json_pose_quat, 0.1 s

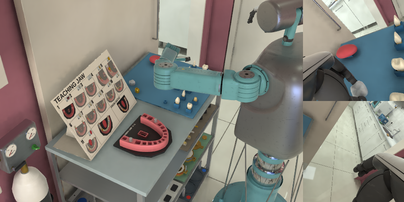R 400 -330 271, 0 0 -100, 98 -20 0, 96, tips 15 -12 123, 21 106 124, 4 106 125. L 598 111 71, 0 0 -100, -88 47 0, 15, tips 15 -25 124, 15 -66 125, 7 -44 66. Base. Camera -495 1203 1133, 58 -52 -63, -67 -75 1
{"right": {"position": [0.400, -0.330, 0.271], "rotation": [0.001, -0.774, -0.633, 0.000], "gripper": 0.096, "thumb": [0.015, -0.012, 0.123], "index": [0.021, 0.106, 0.124], "middle": [0.004, 0.106, 0.125]}, "left": {"position": [0.598, 0.111, 0.071], "rotation": [0.000, 0.514, -0.858, 0.002], "gripper": 0.015, "thumb": [0.015, -0.025, 0.124], "index": [0.015, -0.066, 0.125], "middle": [0.007, -0.044, 0.066]}, "base": [0.000, 0.000, 0.000]}

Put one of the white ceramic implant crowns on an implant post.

{"right": {"position": [0.400, -0.330, 0.272]}, "left": {"position": [0.571, 0.145, 0.098], "rotation": [0.001, 0.456, -0.890, 0.002], "gripper": 0.000, "thumb": [0.015, -0.031, 0.123], "index": [0.016, -0.060, 0.124]}}
